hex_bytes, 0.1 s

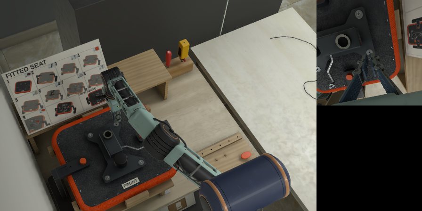R -129 1559 931, 0 100 0, -47 0 88, 9. Base. Camera 1865, 3 84 54, 100 -3 0

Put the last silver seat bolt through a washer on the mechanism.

809805820800800800FFF800800800
